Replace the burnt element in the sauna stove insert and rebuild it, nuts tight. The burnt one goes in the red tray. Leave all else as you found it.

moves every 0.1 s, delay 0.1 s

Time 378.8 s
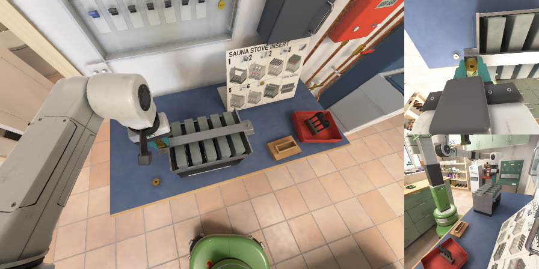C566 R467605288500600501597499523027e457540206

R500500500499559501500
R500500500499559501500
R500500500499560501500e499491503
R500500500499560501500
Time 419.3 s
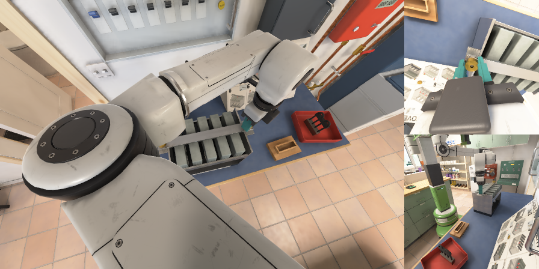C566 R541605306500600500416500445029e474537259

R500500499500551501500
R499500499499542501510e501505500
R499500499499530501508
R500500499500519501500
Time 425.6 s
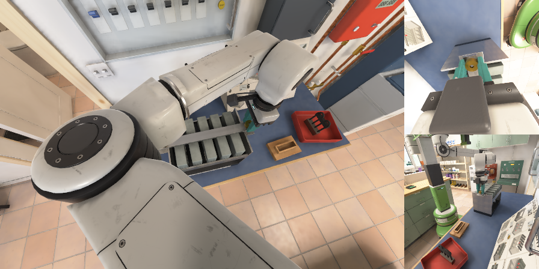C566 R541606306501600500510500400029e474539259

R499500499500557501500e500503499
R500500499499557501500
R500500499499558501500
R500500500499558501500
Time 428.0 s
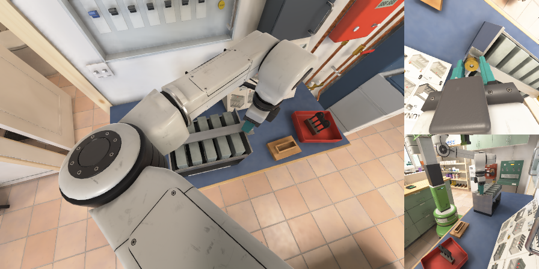C566 R541606306500600500452500412037e474545258

R500500500501441500500e503514497
R500500500500441500500
R500500500500441500500
R500500499500441500500e504516497
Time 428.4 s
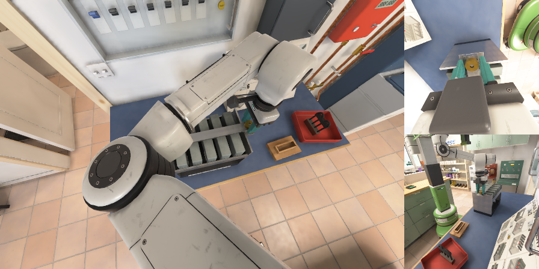C566 R541606306500600500537500407037e475552256

R500499499500441500500
R500499500500441500500
R500500500500441500500e507518497
R500500500500441500500
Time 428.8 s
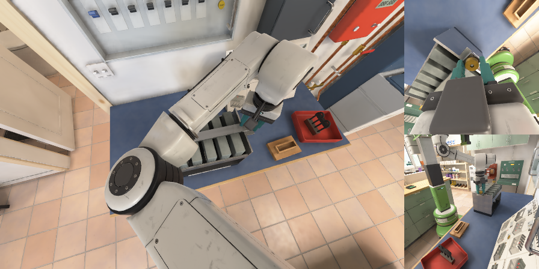C566 R541605306500600500595500469037e478559255

R500500500501440500500
R501500500501440500500e510520496
R500500500500441500500
R500500500500441500500
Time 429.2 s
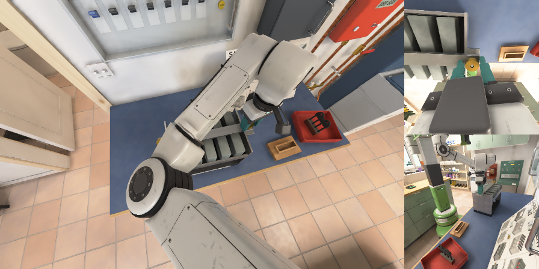C566 R541606306500600500584500555037e481568253

R500500499500441500500e513521496
R501500499500441500500e511516497
R501500500500443500500e506507499
R500499500501451500500e497495501
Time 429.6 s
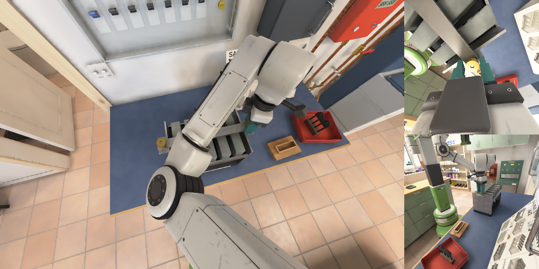C566 R541606306500600500511500599037e487577251

R500499500501461501473e490485504
R500500500500474500500e489484504
R500500500500484500500e492486503
R500499500500492500500
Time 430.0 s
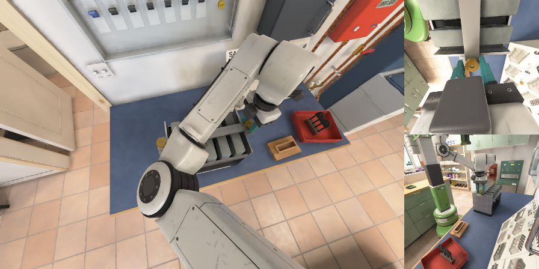C566 R541606306500600500461500592037e484572252

hold
R500500500
hold
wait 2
R500500500500515500500e488478504
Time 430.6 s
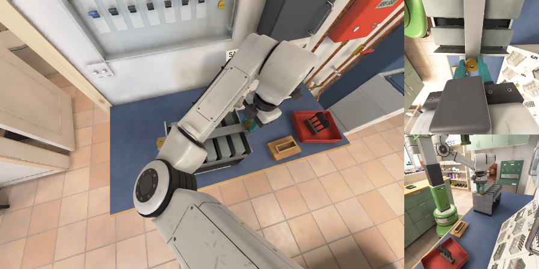C566 R541606306499600500457500590029e483571253

R500500500500531500500e481460508
R500500500500543500500e484463507
R500500499499551500500
R500500499499555500500e494481504
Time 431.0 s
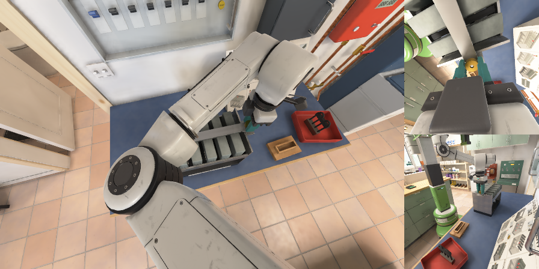C566 R541606306500600500505500600029e478559255

R500500499499555501500
R500500499499555501500
R500500499499555500500e497484504
R500500499499555500500
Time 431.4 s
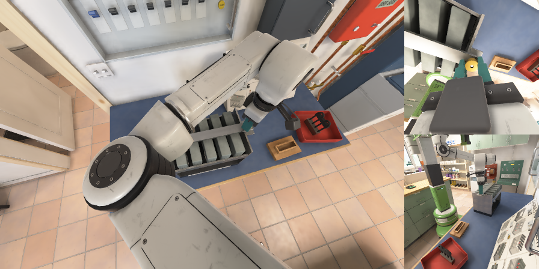C566 R541606306500600501577499564029e476552256

R500500499499555501500
R500500499499555501500e498484504
R500500499499555501500
R499500499499555501500
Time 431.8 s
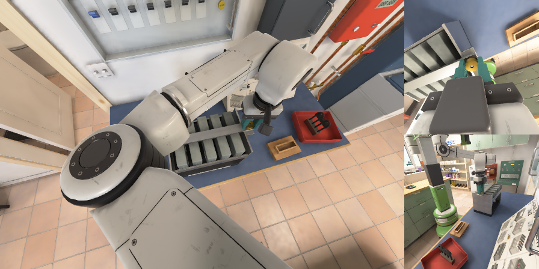C566 R541606306501600500599500488029e474546258

R499500499500555501500
R499500499500555501500
R499500499500555501500
R499500499500555501500
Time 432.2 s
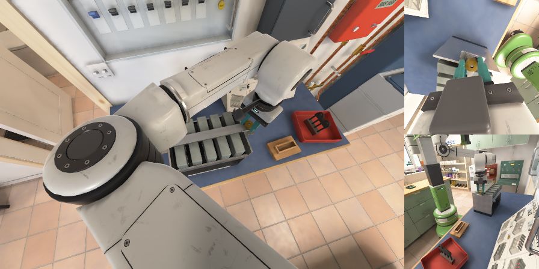C566 R541606306501600500559500419029e474541258

R499500499500555501500
R499500499500555501500
R499500499500555501500e501488504
R499500499500555501500e501500501
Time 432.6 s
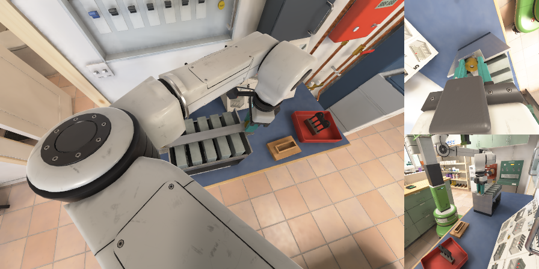C566 R541606306501600500481500402029e474538259

R499500499500553501500
R499500500500546501500
R499500500500537501500
R499500500499528501500
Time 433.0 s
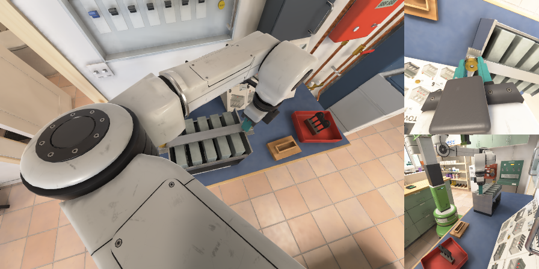C566 R541606306500600501421500439028e474537260

R500500499499521500500
R500500499499516500500
R500500499500512500500
R500500499500507500500
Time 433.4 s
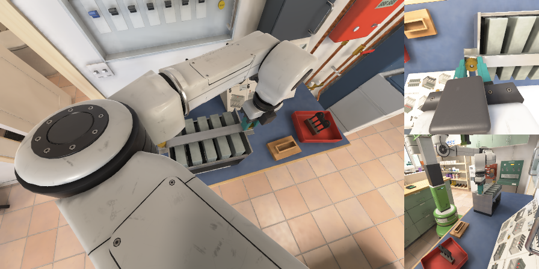C566 R541606306500600500406500465027e474536260

hold
hold
R500500499499513500500e500506499
R500500499499526501500e500512498
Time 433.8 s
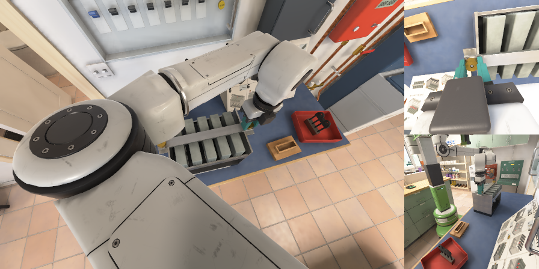C566 R541606306500600501404500471027e474536260

R500500499499530501500
R500500499500528500500
R500500499500522500500
R499500499500515501500
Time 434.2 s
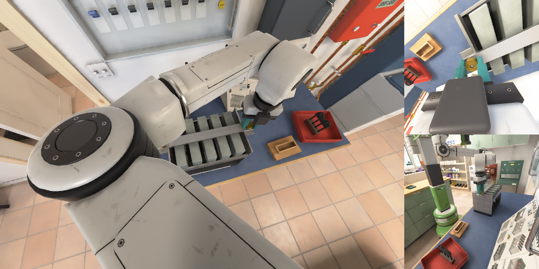C566 R541606306500600501400500509027e474538259

R500500499499509501500
hold
R500500500500503500500
hold
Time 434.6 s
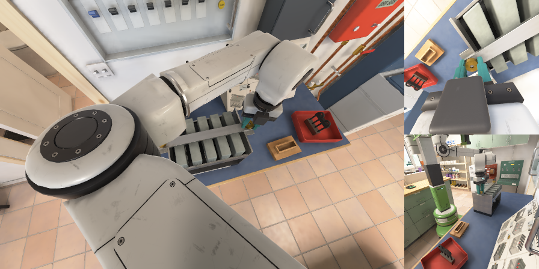C566 R541606306500600500402500518028e474538260

R500500500500502500514
hold
hold
hold
hold
